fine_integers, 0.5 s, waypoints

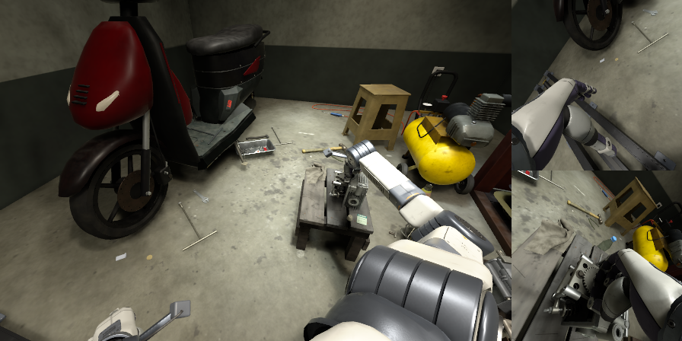R 353 -812 340, -2 -9 -100, 42 -91 7, 4, tips 17 32 106, 18 60 107, 6 43 72, -10 40 63, -21 39 58. L 382 11 347, 0 0 -100, -100 0 0, 96, tips 15 12 123, 21 -106 124, 4 -106 125, -13 -107 122, -28 -104 102. Base. Camera 113 -61 888, 58 -56 -59, -69 -72 0
35270,-81245,33985,29877,6515,-529,423,1717,3246,10619,1849,6035,10738,626,4305,7220,-952,4022,6302,-2081,3890,5762,38166,1110,34689,22212,-22215,3,9600,1505,1198,12309,2111,-10565,12424,401,-10619,12530,-1256,-10691,12154,-2815,-10436,10223,0,0,0

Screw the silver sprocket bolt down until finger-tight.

35271,-81242,33886,29886,6487,-521,9,1736,3306,10586,1848,5309,10754,579,4319,7393,-955,4028,6615,-2085,3872,5893,38171,1108,34693,22213,-22216,3,9600,1505,1198,12309,2111,-10565,12424,401,-10619,12530,-1255,-10691,12154,-2815,-10436,10223,3,8,2
